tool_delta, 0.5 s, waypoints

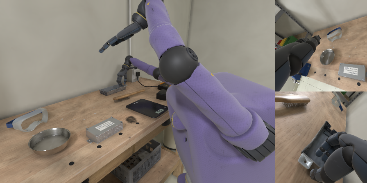R -118 393 1276, -1 100 0, -66 0 -75, 28, tips 17 18 106, 26 61 107, 7 61 107. L -46 84 642, 0 100 0, 100 0 8, 26, tips 51 -88 64, 26 -129 85, 7 -129 85. Camera 1321, 0 34 94, 100 -1 0

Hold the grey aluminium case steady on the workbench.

R500500522500500500481t500508500i500493499m500493499 L500500500500500500499t500500500
